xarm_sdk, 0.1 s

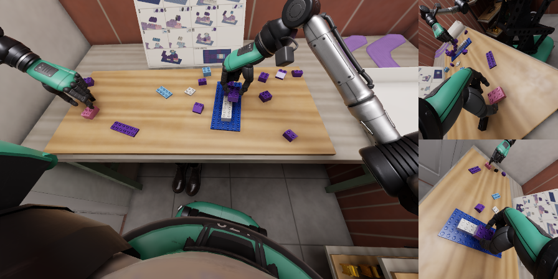R 501 49 94, 1 0 -100, -1 100 0, 15, tips 16 25 124, 17 65 125, 7 45 63, -10 43 56, -22 42 51. L 362 537 63, -1 0 -100, -2 100 0, 32, tips 15 -14 124, 15 -79 125, 6 -44 74, -10 -40 66, -21 -39 60. Base. Camera 141 20 421, 46 16 -87, 25 -97 -4
right.set_servo_cartesian([500.7, 49.1, 93.8, -179.9, 0.8, -179.3])
right.set_gripper_position(136)
right.move_thumb(16.5, 24.8, 124.3)
right.move_index(16.6, 65.4, 125.3)
right.move_middle(6.5, 44.9, 63.2)
right.move_ring(-10.1, 43.3, 55.8)
right.move_little(-21.9, 41.6, 50.7)
left.set_servo_cartesian([361.7, 536.7, 62.8, 180.0, -0.4, -178.9])
left.set_gripper_position(287)
left.move_thumb(15.2, -13.9, 124.2)
left.move_index(15.4, -78.7, 125.4)
left.move_middle(6.4, -43.9, 73.9)
left.move_ring(-9.8, -40.2, 65.8)
left.move_little(-21.4, -39.4, 59.5)
base.move(0.0, 0.0, 0.0)

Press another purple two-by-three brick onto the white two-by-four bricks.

right.set_servo_cartesian([494.4, 58.9, 87.2, -180.4, 0.7, -174.7])
right.set_gripper_position(3)
right.move_thumb(18.3, 46.8, 118.2)
right.move_index(18.9, 44.2, 118.1)
right.move_middle(6.6, 44.6, 63.6)
right.move_ring(-10.2, 43.2, 55.5)
right.move_little(-21.5, 41.6, 50.7)
left.set_servo_cartesian([361.8, 536.3, 62.8, 179.9, -0.5, -178.9])
left.set_gripper_position(288)
left.move_thumb(15.4, -13.4, 124.1)
left.move_index(16.2, -78.3, 125.3)
left.move_middle(6.4, -44.1, 73.3)
left.move_ring(-9.8, -39.8, 65.2)
left.move_little(-20.8, -39.4, 59.1)
base.move(0.0, 0.1, 0.0)
